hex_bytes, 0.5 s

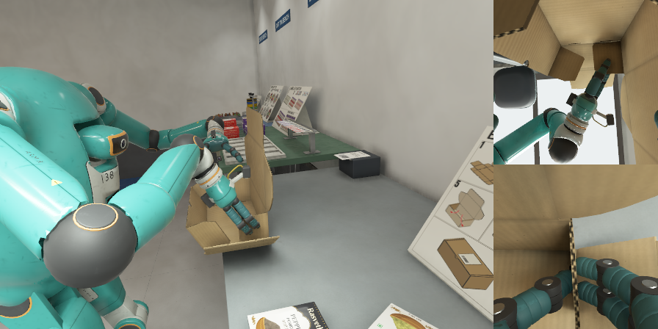R -20 333 597, 51 86 10, 21 -1 -98, 0, tips 0 -8 144, 12 6 146, -12 7 146. L -117 244 843, 8 37 -92, 99 -10 4, 126, tips 0 76 146, 12 -74 147, -12 -74 147. Base. Camera 1197, -3 29 96, 100 9 0

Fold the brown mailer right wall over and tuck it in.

800800800800800800FFF800800800800800800800800800A247C48AB75B61857B000800800800800800800800800800800800800
